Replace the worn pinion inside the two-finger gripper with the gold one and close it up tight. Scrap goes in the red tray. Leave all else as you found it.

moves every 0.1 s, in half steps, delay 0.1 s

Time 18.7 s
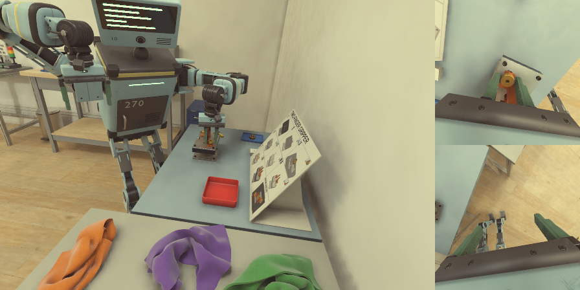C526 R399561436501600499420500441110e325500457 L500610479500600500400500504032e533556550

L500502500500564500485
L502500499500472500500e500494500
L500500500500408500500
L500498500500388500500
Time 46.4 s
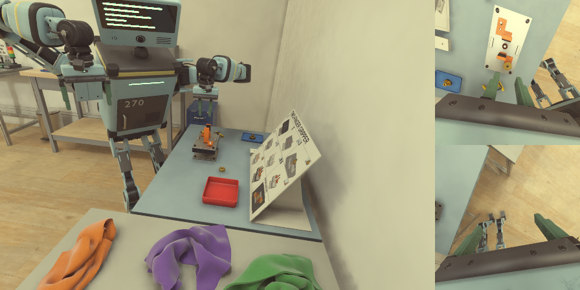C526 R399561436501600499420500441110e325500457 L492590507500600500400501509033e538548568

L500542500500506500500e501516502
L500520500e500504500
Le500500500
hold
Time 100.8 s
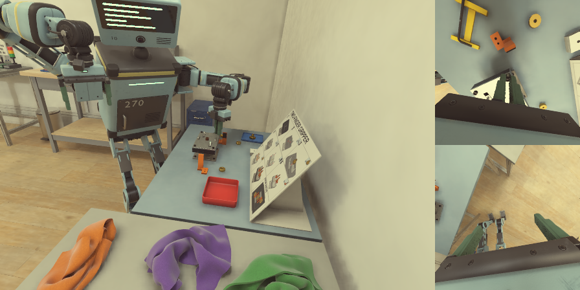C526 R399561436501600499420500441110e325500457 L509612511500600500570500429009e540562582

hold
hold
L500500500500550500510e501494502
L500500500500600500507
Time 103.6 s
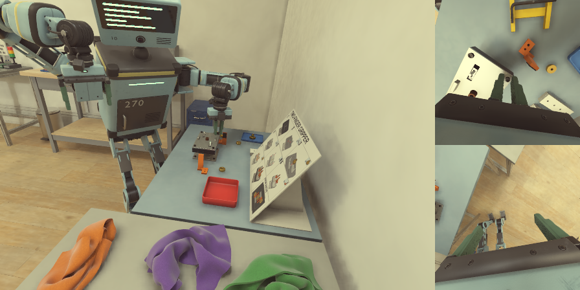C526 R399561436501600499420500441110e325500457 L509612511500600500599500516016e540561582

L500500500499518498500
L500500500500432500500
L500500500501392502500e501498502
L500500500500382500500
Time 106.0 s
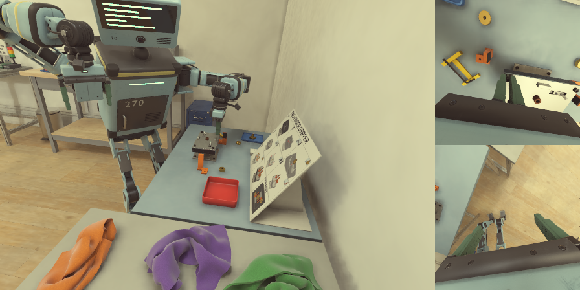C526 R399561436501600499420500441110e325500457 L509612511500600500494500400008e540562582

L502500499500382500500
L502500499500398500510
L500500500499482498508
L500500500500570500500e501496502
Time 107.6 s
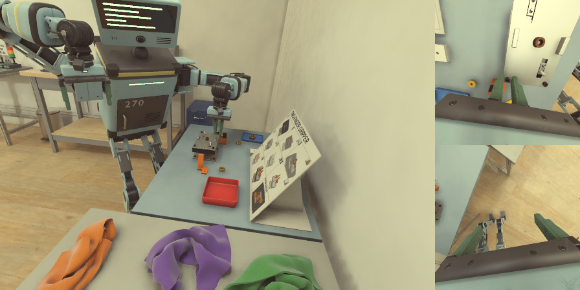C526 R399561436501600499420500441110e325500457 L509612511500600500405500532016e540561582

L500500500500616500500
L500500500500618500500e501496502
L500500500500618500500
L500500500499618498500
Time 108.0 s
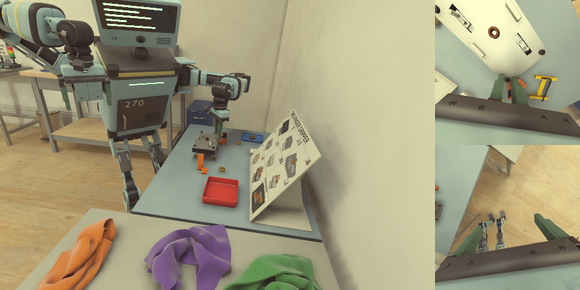C526 R399561436500600499420500441110e325500457 L509612511500600500464500593016e540561582

L500500500499618498500e500496500
L500500500500616500500
L500500500500618500500
L500500500500618500500
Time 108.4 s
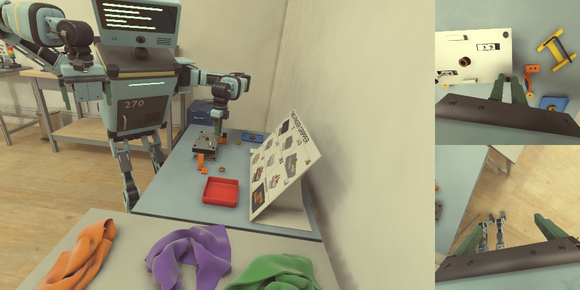C526 R399561436501600499420500441110e325500457 L509612511500600500549500587016e540561582

L500500500500618500500e500494500
L500500500500618500500
L500500500500616500500
L500502500500610500500
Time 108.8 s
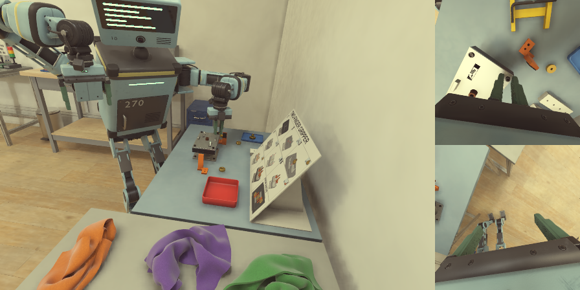C526 R399561436501600499420500441110e325500457 L509612511500600500596500527016e540560582

L500500500500568500500
L500500500500524500500
L500500500500504500500
hold
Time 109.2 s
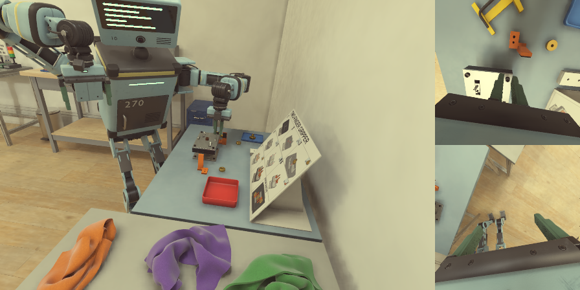C526 R399561436501600499420500441110e325500457 L509612511500600500597500475016e540561582

L500500500500492500484
L500500500500450500500e500492500
L500500500500406500500
L500500500500386500500
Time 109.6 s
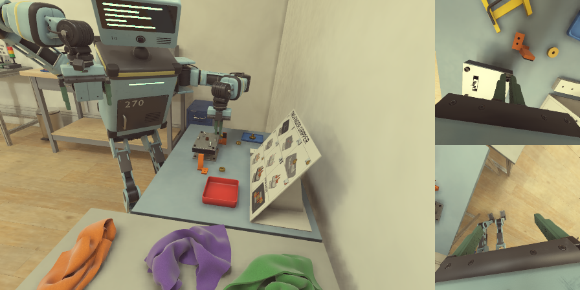C526 R399561436501600499420500440110e325500457 L509612511500600500600500500009e540560582

L500500500500384500500
L500500500500384500500e500498500
L498500501500382500500
L498500501500382500500
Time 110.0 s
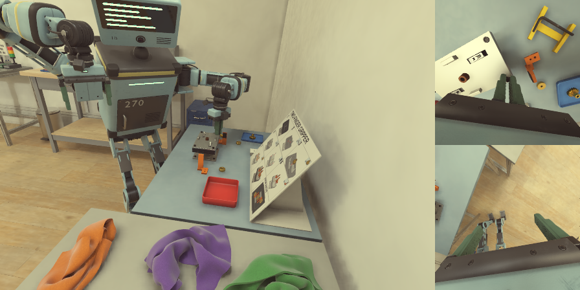C526 R399561436500600499420500441110e325500457 L509612511500600500564500577008e540561582

L498500501500382500500e500500500
L499500498500382500500
L499500498500382500500
L499500498498384501500e499498498
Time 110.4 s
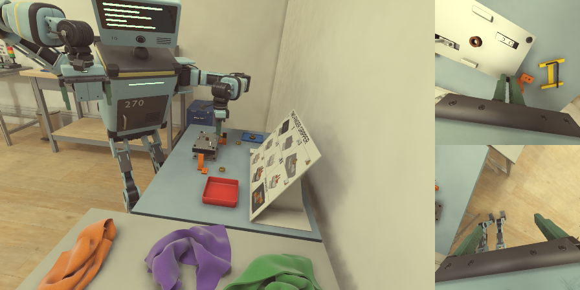C526 R399561436500600499420500440110e325500457 L509612511500600500480500598008e540561582

L499500498498382501500
L499500498500382500500
L499500498500382500500
L499500498500384500500e501498502
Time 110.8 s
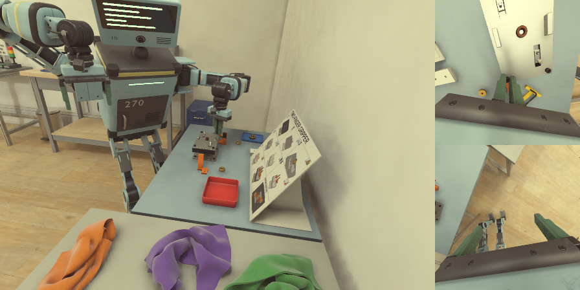C526 R399561436501600499420500441110e325500457 L509612511500600501412500547008e540561582

L499500498498382501500
L499500498499382498500
L500500497499382498500
L500500497498384501500e499498498
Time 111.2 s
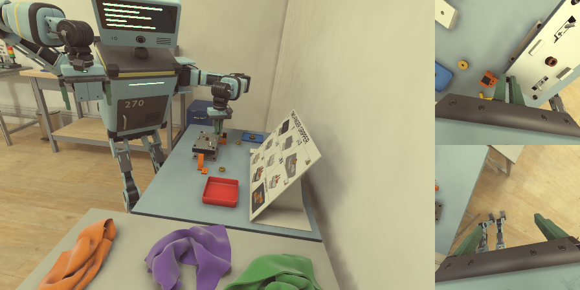C526 R399561436500600499420500441110e325500457 L509612511500600501408501461008e540561582

L500500497498382501500
L500500497500382500500
L502500499500382500500e500498500
L502500499499382498500
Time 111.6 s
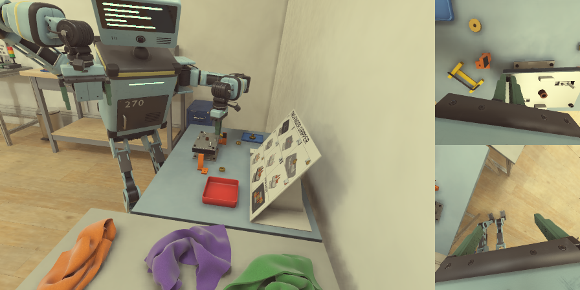C526 R399561436501600499420500441110e325500457 L509612511500600501461501408008e540562582

L502500499499382498500
L502500499499384498500
L502500499500398500510e501498502
L500500500500480500508
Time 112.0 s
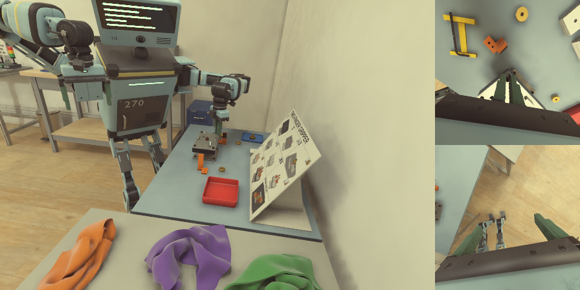C526 R399561436501600499420500441110e325500457 L509612511500600501555500417008e540562582

L500500500499568498500
L500500500499610498500
L500500500500618500500e501498504
L500500500500618500500
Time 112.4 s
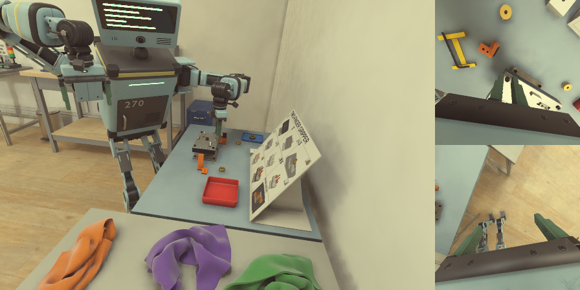C526 R399561436501600499420500441110e325500457 L509612511500600500521500402016e540562582

L500500500500616500500
L500500500500616500500e500496500
L500500500500618500500
L500500500500618500500
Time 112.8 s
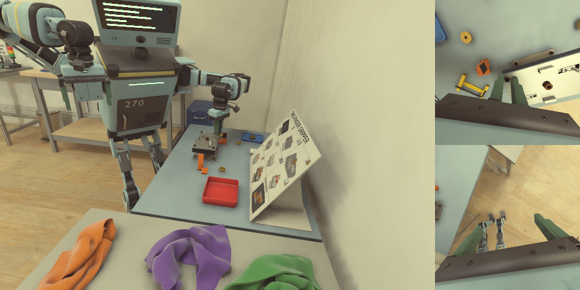C526 R399561436500600499420500441110e325500457 L509612511500600500430500429016e540562582

L500500500502620499500e500496497
L500500500502618499500
L500500500500616500500
L500500500500618500500
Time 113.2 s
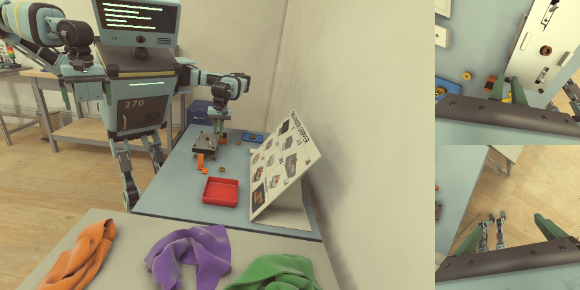C526 R399561436501600499420500441110e325500457 L509612511500600500400500509016e540561582

L500500500500618500500e500494500
L500500500500618500500
L500500500500616500500
L500502500500616500500
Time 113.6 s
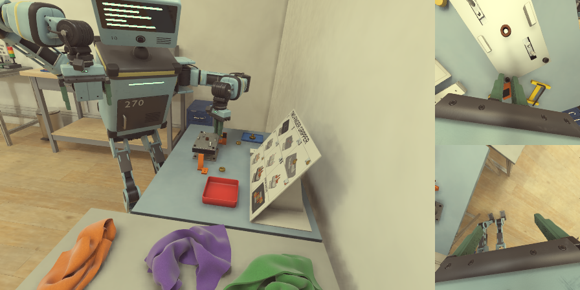C526 R399561436501600499420500441110e325500457 L509612511500600500444500583016e540561582

L500500500500618500500e501496502
L500500500500618500500
L500500500499618498500
L500500500499618498500e500496500
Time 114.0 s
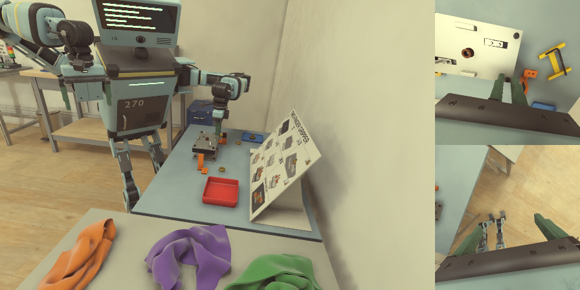C526 R399561436500600499420500441110e325500457 L509612511499600500519500598016e540561582

L500500500500618500500
L500500500500618500500
L500500500500616500500
L500500500500618500500e500494500
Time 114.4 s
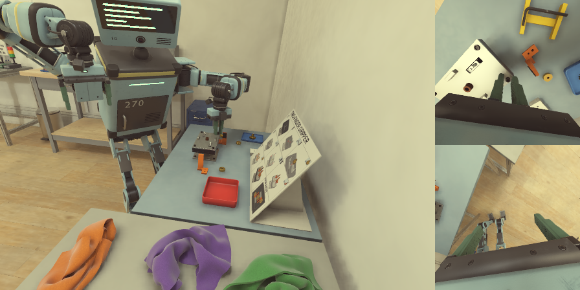C526 R399561436501600499420500441110e325500457 L509612511500600500593500537016e540561582

L500500500500600500484
L500500500500518500500
L501502502500432500500
L500500500500390500500
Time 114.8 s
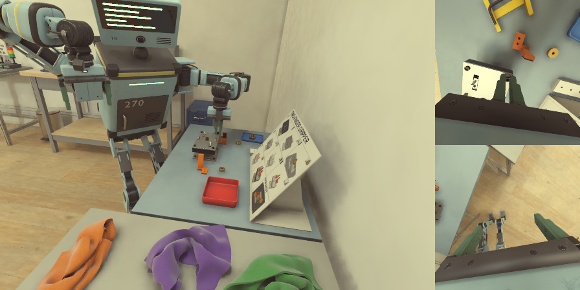C526 R399561436501600499420500441110e325500457 L509612511500600500600500500009e540560582

L500500500500382500500e500498500
L498500501500380500500
L498500501500382500500
L498500501500382500500e501500502
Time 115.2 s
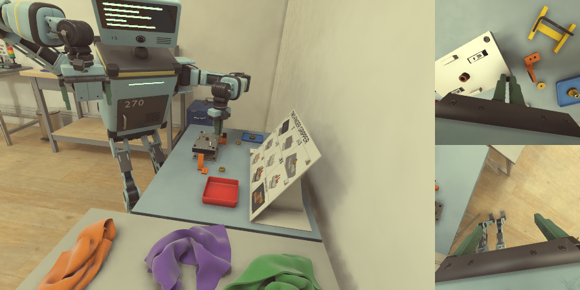C526 R399561436501600499420500441110e325500457 L509612511500600500564500577009e540561582

L497502500500382500500
L497502500500382500500
L497500500498384501500e499498498
L497500500498384501500
